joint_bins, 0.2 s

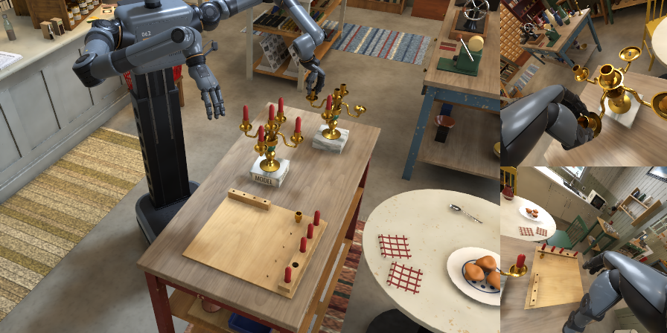R joints 79 45 -47 90 -123 91 -127, 606 -26 424, 0 0 -100, 100 0 0, 96, tips 17 -13 122, 29 106 123, 6 107 125, -18 107 121. L joints 42 107 -59 96 -98 75 -73, 446 522 242, 8 -24 -97, 13 -96 25, 20, tips 17 -29 123, 25 -66 124, 6 -65 124, -14 -43 56. Torso joints 796. Base. Camera 1781 -551 1205, -67 39 -63, 50 87 0

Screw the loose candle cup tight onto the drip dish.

128 128 128 128 128 128 128 255 128 128 128 128 128 128 128 128 128 128 128 128 121 141 126 134 135 88 45 15 128 128 128 128 128 128 128 128 128 128 128 128 128 128 128 128
